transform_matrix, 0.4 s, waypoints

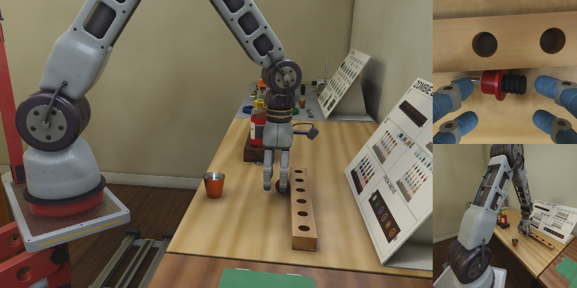R 739 -232 34, 0 0 -100, -72 -69 0, 55, tips 18 -36 146, 18 36 147, -18 35 146, -18 -35 146. Base. Camera 148 -830 400, 54 78 -31, 82 -57 -1
matrix: 0.689 -0.725 0.003 0.739 -0.725 -0.689 0.001 -0.232 0.001 -0.003 -1.000 0.034; gripper: 0.055; thumb: 0.018 -0.036 0.146; index: 0.018 0.036 0.147; middle: -0.018 0.035 0.146; ring: -0.018 -0.035 0.146
base: 0.000 0.000 0.000

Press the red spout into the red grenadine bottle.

matrix: 0.689 -0.724 0.004 0.739 -0.724 -0.689 0.001 -0.232 0.002 -0.003 -1.000 0.034; gripper: 0.043; thumb: 0.018 -0.029 0.146; index: 0.018 0.031 0.147; middle: -0.018 0.030 0.146; ring: -0.018 -0.030 0.146
